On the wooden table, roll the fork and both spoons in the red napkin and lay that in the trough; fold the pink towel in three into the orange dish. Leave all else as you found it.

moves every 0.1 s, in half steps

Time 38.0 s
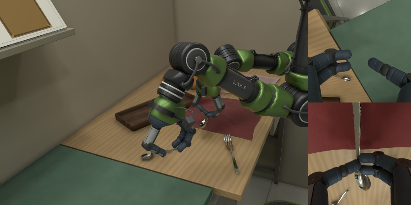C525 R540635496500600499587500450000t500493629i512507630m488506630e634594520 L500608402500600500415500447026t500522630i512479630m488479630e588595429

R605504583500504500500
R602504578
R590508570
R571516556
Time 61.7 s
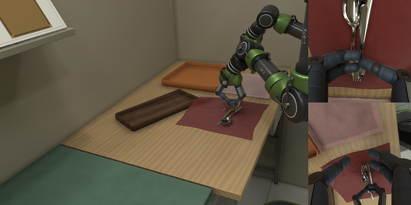C525 R593616558500600500572500430032t500475645i512524646m488524646e678589511 L565640523500600499418500558000t500507628i512493630m488493630e593595429

L510546507
L504544501
L501532498
hold
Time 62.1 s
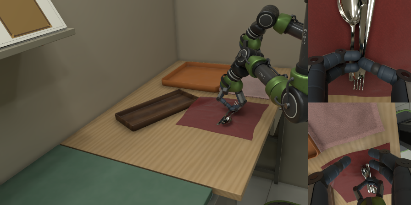C525 R593616558500600500572500430032t500475645i512524646m488524646e678589511 L566646524500600500419500559000t500507628i512493630m488493630e593595428

hold
hold
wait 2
Lt500499500i500500499m500501500
Lt500505501i500495500m500495501
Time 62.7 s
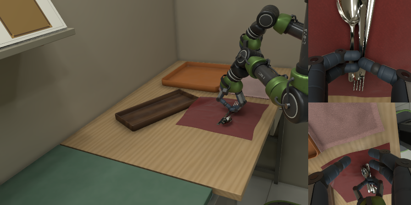C525 R593616558500600500572500430032t500475645i512524646m488524646e678589511 L566646524500600500419500559000t500507628i512492630m488493630e593595428

Lt500512501i500490500m500489501
Lt500513502i500489501m500488501
Lt500509501
Li500496500
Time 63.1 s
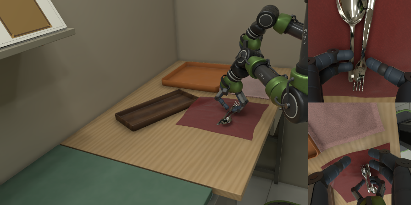C525 R593616558500600500572500430032t500475645i512524646m488524646e678589511 L566647524500600500419500559021t500519630i512482631m488482631e593595428

hold
hold
L501490498
L501476498
L501454496
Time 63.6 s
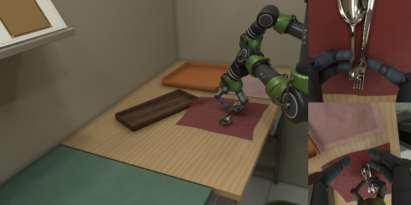C525 R593616558500600500572500430032t500475645i512524646m488524646e678589511 L566644524500600500419500559022t500520630i512481630m488481631e593595428

L503434490
L505426476
L510432458
L512446449
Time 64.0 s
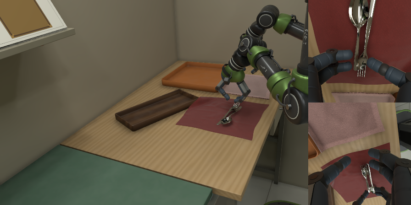C525 R593616558500600500572500430032t500475645i512524646m488524646e678589511 L566634521500600500419500559022t500520630i512481630m488481631e593595426

L512462449
L507476463
L505486479
hold
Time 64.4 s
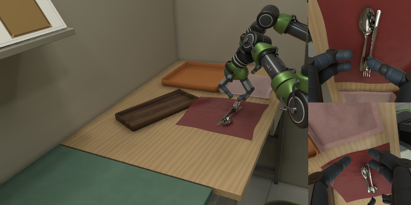C525 R593616558500600500572500430032t500475645i512524646m488524646e678589511 L568629514500600500419500559022t500520630i512481630m488481631e594595421

L501498498
hold
hold
Lt500503502i500498502m500498502
Lt500514511i500487511m500487511
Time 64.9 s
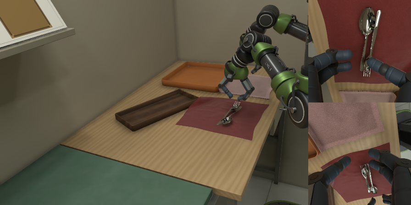C525 R593616558500600500572500430032t500475645i512524646m488524646e678589511 L568629514500600500419500559025t500522631i512479632m488479632e594595421

Lt500534517i500467517m500467517
Lt500545513i500458514m500458513
Lt500538504i500464505m500464504
Lt500521499m500480500
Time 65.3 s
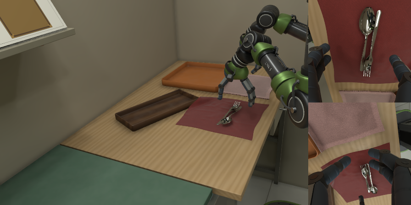C525 R593616558500600500572500430032t500475645i512524646m488524646e678589511 L568629514500600500419500559117t500569647i512435648m488435648e594595421

Lt500509498i500488498m500488498
hold
Li500496499m500496499
R500504490 L503502492t500492500i500509500m500508500
R496512478497498500500 L505506479t500488500i500512500m500512500
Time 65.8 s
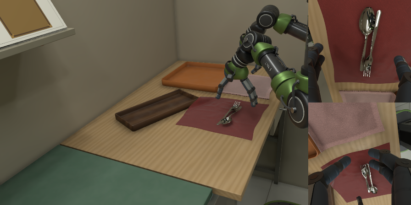C525 R593616558500600500572500430032t500475645i512524646m488524646e678589511 L568629514500600500419500559126t500572646i512429647m488429647e594595421

R493522458497494500500 L509510460500498500500t500488500i500511500m500511500
R490532441497492500500 L512514442500494500500t500489499i500510499m500510499
R489540426498490499500 L517518428500492500500t500489500i500510500m500511500
R492546418498488499500 L518522420500492500500t500488500i500511500m500511500
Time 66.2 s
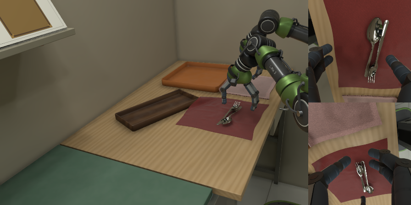C525 R591621550501600498574499433032t500475645i512524646m488524646e683588514 L569631506500600500418500557095t500556645i512445647m488445647e595594412

R497550414498486499500 L518524417500492500500t500488500i500512500m500512500
R503550414500484500500 L515522420500492500500t500488500i500511500m500512500
R507550414502482501500 L514518436t500488500i500511500m500512500
R513548421502482501500 L509510460t500488500i500512500m500512500
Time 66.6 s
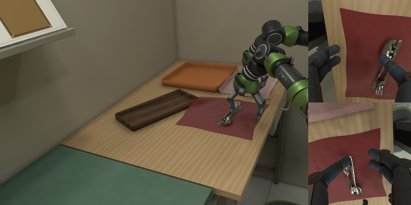C525 R591629536501600499580498440032t500475645i512524646m488524646e690586525 L572635493500600500415500553066t500542646i512458647m488459647e596590399

R515542432500484503500 Lt500488500i500512500m500512500
R514534449500486503500 Lt500488500i500512500m500512500
R510524465500490503500 Lt500499500i500501500m500501500
Lt500495499i500504499m500504499
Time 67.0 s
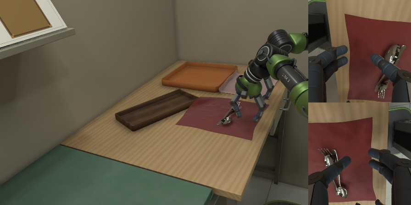C525 R593635526500600500585500447032t500475645i512524646m488524646e692584535 L573636491500600500415500553041t500529646i512470647m488471647e596589396

Lt500496500i500504500m500504500
R501500496 Li500505500m500505500
Lt500500501i500501500m500501500
Lt500494499i500504499m500504499
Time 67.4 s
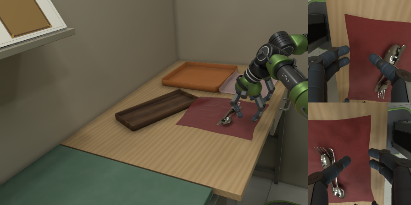C525 R594636525500600500585500447032t500475645i512524646m488524646e692584536 L573636491500600500415500553035t500526646i512474647m488474647e596589396

R500502500 L502504501t500499500i500501500m500501500
R500514503 L501516506500498500500t500495498i500504499m500504499
R500530507500498500500 L501532508500496500500t500502500i500501500m500500501
R501542508 L500542510
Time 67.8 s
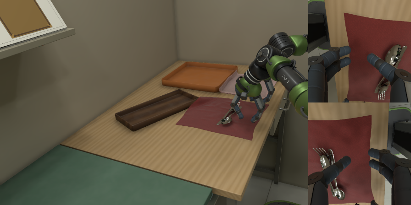C525 R594638525500600500585500448032t500475645i512524646m488524646e693584535 L573638491500600500415500552029t500522645i512476646m488477646e595589397

R501548508500496500500 L500548510502496501500
R501546506 L500546507
R500540503 L500540503
R500526500500500500500 L500526500
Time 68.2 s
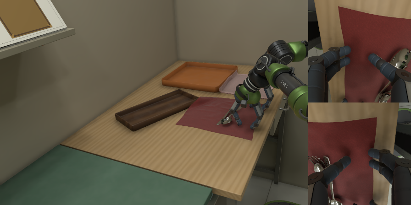C525 R594645526500600500586500449032t500475645i512524646m488524646e693583534 L573645493500600500414500551032t500525645i512476646m488476647e595590398

hold
hold
hold
Rt500503500i500497500m500497500 Lt500496500i500503500m500504500
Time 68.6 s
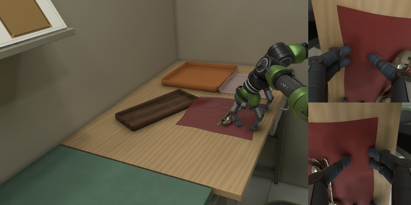C525 R594647526500600500586500449032t500475645i512523646m488524646e693584534 L573647493500600501414500551032t500525645i512476646m488476646e595590398

R500502500t500504500i500496500m500496500 Li500504500m500505500
Lt500495500
Rt500504500i500496500m500496500 Lt500495500i500504500m500504500
R502504501t500504501i500496501m500496501 Lm500504500
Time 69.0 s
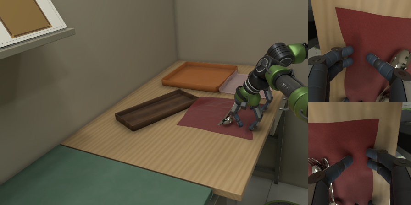C525 R594647526500600500586500449023t500480645i512519646m488519646e693584534 L573647493500600501414499551021t500520645i512481646m488481646e595590398

Lt500496500i500504500m500504500
Rt500504500i500496500m500496500 Lt500496500m500504500
R503504500t500506500i500495500m500495500 Lt500496500i500503500m500504500
Ri500495500m500495500 L501506498t500496501i500503501m500504501
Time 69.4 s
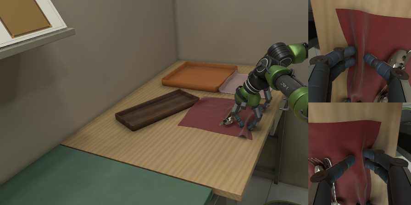C525 R594647527500600500586500449013t500485646i512514646m488514647e693584534 L573647493500600501414499551013t500515645i512484646m488486646e595590398

R503502500t500505500i500495500m500495500 Lt500496501i500503501m500504501
Rt500505500i500495500m500495500 L501504498t500495500i500504500m500504500
Rt500505500i500495500m500495500 Lt500494500i500505500m500505500
R500504500t500505500i500495500m500495500 Lt500495500i500505500m500505500
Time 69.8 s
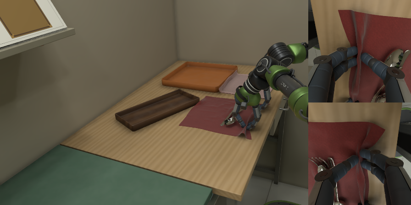C525 R594647527500600500586500449001t500490645i512508647m488509647e693583534 L573647493499600501414499551002t500509645i512489646m488491646e595590398

Rt500505500i500495500m500495500 Lt500495500i500504500m500505500
Rt500505500i500495500m500495500 Lt500495500i500504500m500505500
Rt500505500i500495500m500495500 Lt500495500i500504500m500505500
R503504500t500500499i500494500m500494500 Lt500500499i500505500m500505500
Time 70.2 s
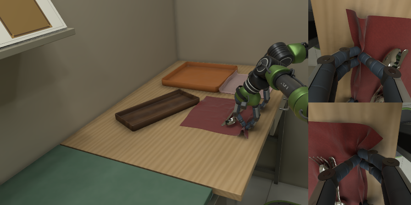C525 R593646526499600500586500449000t500493647i512505648m488506648e693584534 L573646493499600501414499551000t500507646i512492647m488494647e595590398

R503504500t500507497i500494498m500494498 Lt500500499i500506499m500503499
Rt500518491i500487493m500486493 Li500506499m500501499
Rt500527485i500481489m500481489 L498504499i500501499m500502499
R500502500t500529483i500480488m500479488 Lt500489495i500507496m500509496
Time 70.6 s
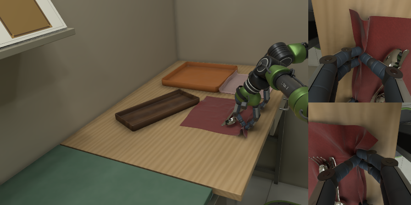C525 R594646526500600500586500449000t500493646i512503647m488504647e693584534 L573646493500600501414499551000t500508646i512495647m488495647e595590398

R502502501t500528483 Lt500480489i500515492m500517492
Lt500474484i500520489m500522488
R502504501 Lm500521489
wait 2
R515502493 L513500489497500500500
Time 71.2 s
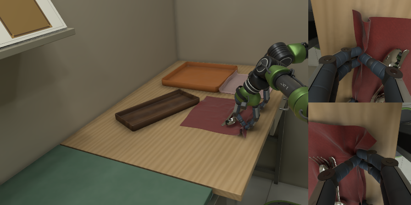C525 R594646526500600500586500449000t500493646i512503647m488504647e693584534 L573647493500600501414499551000t500507645i512495646m488497646e595590398

R529500487 L526498481
R544496477 L540496472
R549492476501500498500 L541490470
R525476489 L521476481498500499500
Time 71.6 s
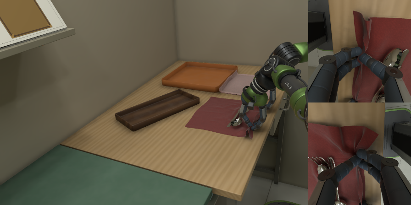C525 R600646523500600500586500449000t500493646i512503647m488504647e696581540 L579646489499600500414499551000t500507645i512495646m488497646e592589395

R494462508 L493460500
R463454525 L464454519
R444456536 L446456530
R434468541 L436470538
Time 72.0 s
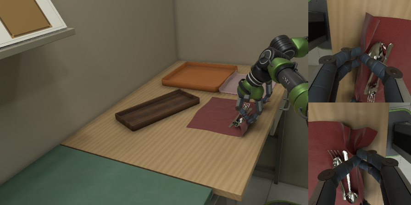C525 R594639526500600500586500449000t500493646i512503647m488504647e694583536 L574639492500600499414501551000t500507645i512495646m488497646e594589397

R428482542 L431482542
R432496540 L434496541
R438506535 L439504537
R450510528 L451510531
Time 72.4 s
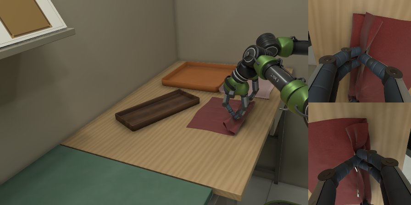C525 R583638533501600500586499449000t500493646i512503647m488504647e685588527 L563638499500600499414501551000t500507645i512495646m488497646e598592406

R460510521 L461510524
R476506513 L477506515
hold
hold
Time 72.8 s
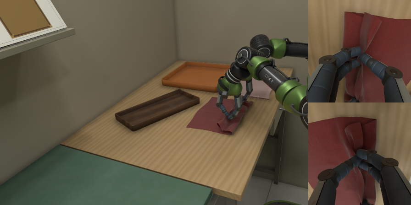C525 R579639535500600500586500449000t500493646i512504647m488504647e680590525 L559639502500600499414501551000t500507645i512495646m488497646e598593411

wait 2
R493498503 L493500503
R483498507t500520488i500486492m500486492 L486500510502502501500t500482489i500513493m500513492
R473498513t500501496i500503497m500503497 L477500515t500499497i500497498m500497498
R468498517t500485499i500516499m500516499 L472498519t500515500i500484500m500483500
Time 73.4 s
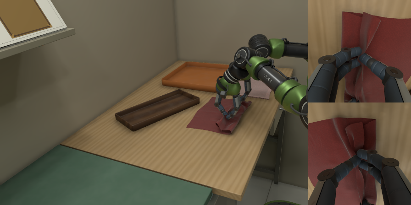C525 R577639535500600500586500449000t500494645i512504647m488505647e677591524 L558639503500600500414500551000t500507645i512495646m488497646e598594412

R461498524t500481500i500519500m500520500 L461496524t500519501i500481501m500480501
R452496529t500482502i500518501 L450494528t500517502i500484502m500482501
R438494539t500492501i500509501m500508501 L436494535t500507501i500492501m500491501
R427492546 L426494541m500497500
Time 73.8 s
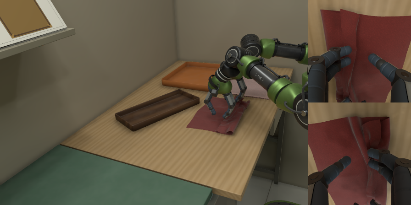C525 R569639540500600500586499449032t500475645i512523646m488524646e669593523 L550639507500600500414500552031t500525645i512477646m488476646e597595419

R422490550 L419492545
R424490551 L420490543
R435492542 L430492536
R452494532 L447492526
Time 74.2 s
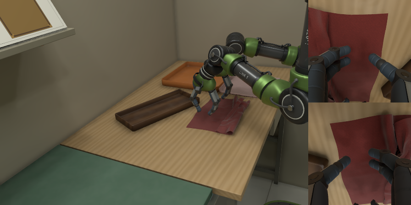C525 R556638549501600500586499449033t500475645i512524647m488524647e655595524 L536638515500600500414500552032t500525646i512476647m488476646e592595431

R473494517 L470496515
R489496509502500501500
hold
hold
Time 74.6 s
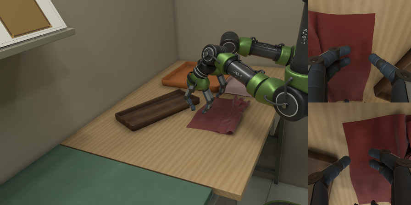C525 R553637551500600500586500449033t500475645i512524647m488524647e651595525 L532637517500600500414500552032t500525646i512476647m488476646e590595434

hold
R501506498 L500506500
R501516498 L500514500
R502526497 L500524500
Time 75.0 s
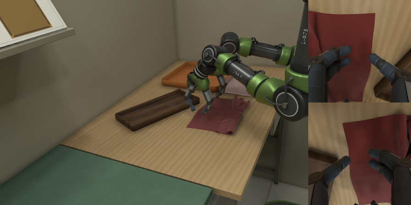C525 R553638551500600500586500449033t500475645i512524647m488524647e651595525 L532638517500600500414500552032t500525646i512476647m488476646e590595434

R502534497 L501532498
R501536498 L501536498501498498500
R503536500 L500534500
R501530498 L500530500
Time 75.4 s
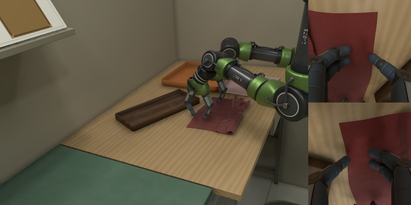C525 R553644551500600500586500449033t500475645i512524647m488524647e652595524 L532644517500600500414500551032t500525646i512476647m488476646e590595434

R501522498 L500522500
R501512498 L501514498
hold
hold
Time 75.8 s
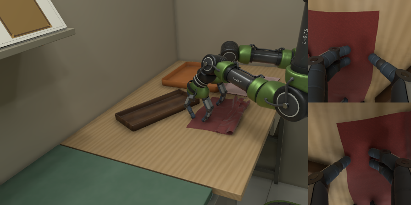C525 R553647551500600500586500449033t500475645i512524647m488524647e652595524 L532646517500600500414500551032t500525645i512476647m488476646e590595433

hold
R500504500t500505500i500495500m500495500 Lt500495500i500505500m500505500
L501504498
Ri500495500m500495500 L501504498500500500500t500495500i500505500
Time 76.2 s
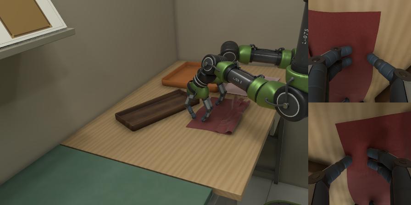C525 R552647551500600500586500449025t500479645i512520646m488520646e652595524 L532647517500600501414500551024t500521645i512479646m488480646e590595434

R503502500t500505500i500495500m500495500 Lt500495500i500505500m500505500
Ri500496500m500495500 Lt500495500i500505500
Rt500504500i500496500m500495500 Lt500496500i500505500m500505500
R503504500t500504500i500496500m500495500 Lt500496500i500505500m500505500
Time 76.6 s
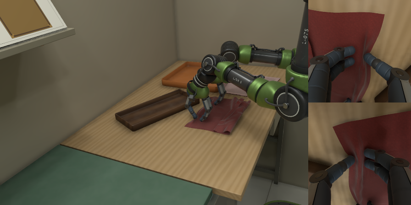C525 R553647551500600500586500449015t500483645i512516646m488515646e652595524 L532647517500600501414500551014t500516645i512484646m488485646e590595434

Rt500504500i500496500m500495500 Lt500496500i500504500m500505500
Rt500504500i500496500m500495500 L502506497t500496500i500504500m500505500
Rt500504500i500496500m500496500 Lt500496500i500504500m500505500
Rt500504500i500496500m500496500 L502504497t500496500i500504500m500505500
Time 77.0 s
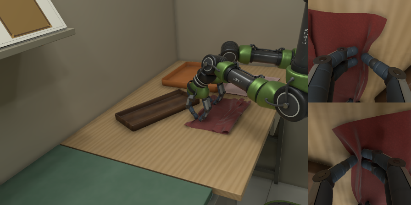C525 R553647551500600500586500449005t500488645i512511646m488509646e652595524 L532647517500600501414499551004t500511645i512489646m488490646e590595433

Rt500504500i500496500m500496500 Lt500496500i500504500m500504500
Rt500504500i500496500m500496500 Li500504500m500504500
Rt500503501i500496501m500496501 Lt500497500i500504500m500504500
Rt500503501i500496501m500496501 Lt500497500i500504500m500504500
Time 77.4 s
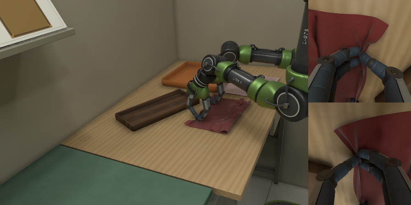C525 R553647551500600500586500449000t500492646i512507647m488505647e652595524 L532647517500600501414500551000t500508645i512493646m488494647e590595433

Rt500504500i500495500m500495500 L501506498t500496500i500504500m500505500
Ri500494500 L501506498t500500501i500505500m500505500
R501504498t500507497i500494497m500494497 Lt500501500i500505500m500503500
Rt500517491i500487493m500486493 L502506497t500498499i500502499m500502499
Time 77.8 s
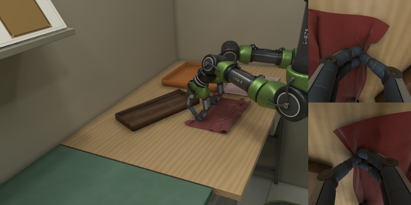C525 R553646551500600500586500449000t500492646i512505647m488504647e652595524 L532646517500600501414499551000t500509646i512496647m488496647e590595434

R500504500500500500500t500526485i500480489m500479489 L501506498t500488495i500508496m500509496
Rt500527483i500478488m500478488 L501504498t500479489i500515492m500516491
R503504500 Lt500473484i500520489m500521488
L502504497
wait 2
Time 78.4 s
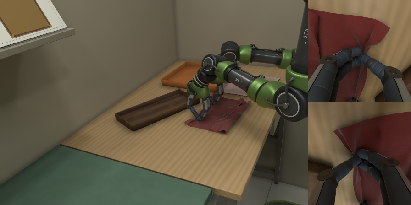C525 R552647551500600500586501449000t500493645i512505647m488503647e652595524 L532647517500600501414500551000t500506645i512496647m488497647e590595434

hold
R515490493 L513492489
R528476485 L527478480
R546456474 L545456468
R559442466 L560442462499500502500t500475485
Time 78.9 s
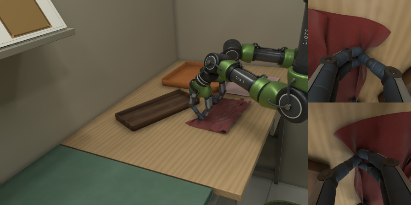C525 R556644549500600500586500449000t500493645i512505647m488503647e656595524 L535644515500600501414500551000t500506645i512496647m488497647e592595431

R572438458 L573438454
R581444452 L582444448
R590462446 L588462445498500499500
R595480443 L595480443
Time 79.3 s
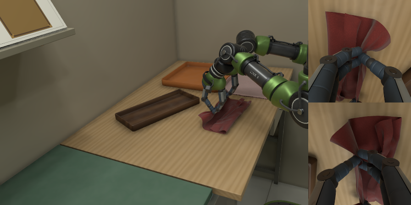C525 R566635543499600501586501449000t500493645i512505647m488503647e668593523 L546635509499600501414499551000t500506645i512496647m488497647e596595420

R595498443 L594498444
R591508445 L593508446
R583518449 L584518452
R574524452 L577526457
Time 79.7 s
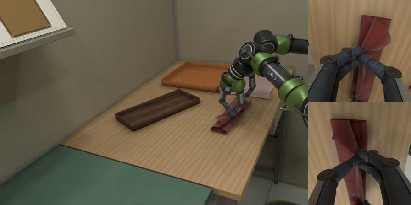C525 R583635533500600501586501449000t500493645i512505647m488503647e684588527 L563635499500600500414500551000t500506645i512496647m488497647e598592407

R561532460498500499500 L563532464
R551538467 L552538468
R536542477 L538540478
R526540484 L526540484
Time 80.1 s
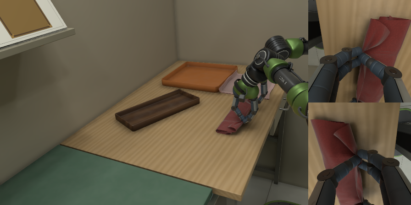C525 R591640527500600500586500449000t500493645i512505647m488503647e692584533 L571640494500600500414500551000t500506645i512496647m488497647e595590399

R513528492 L515528493
hold
hold
R501502498
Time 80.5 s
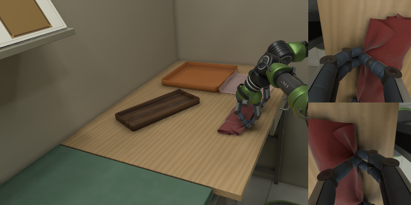C525 R593645526500600500586500449000t500493645i512505647m488503647e693584535 L574645493500600500414500551000t500506645i512496647m488497647e594590398

hold
R501500498
hold
R501498498t500524485i500481489m500481489 L501500498t500477486i500518490m500519490
R506498495t500511493i500493495m500494495 L508498496t500490493i500506495m500506495
R511494491t500502498i500500498m500502498 L512494494t500500498i500499498m500498498
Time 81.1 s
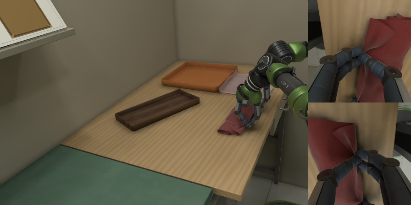C525 R594645526500600500586500449000t500493645i512505646m488503646e693584535 L574645493500600500414500551000t500506645i512495646m488497646e594590398

R514492490t500486500i500514500m500516500 L515490493t500515501i500485500m500484500
R513484489t500475501i500525500m500525500 L515484493t500526502i500474501m500475501
R509474491t500468501i500530501m500530501 L512474497t500532501i500470501m500470501
R505462493t500474500i500527500m500528500 L508462499t500526500i500473500m500473500
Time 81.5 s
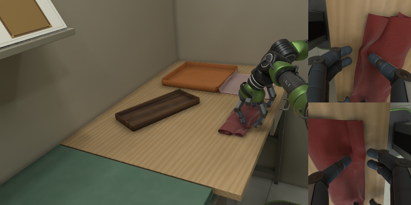C525 R596642524500600500586500449038t500471646i512527647m488526646e694583538 L576642492500600500414500551038t500530646i512473647m488474647e593589397

R498450496m500518500 L502450504500498500500t500515500i500484500
R487450501m500509500 L493450510500494500500m500491500
R467462508t500498500i500503500 L476462523500488500500
R451478517 L463478535500484500500
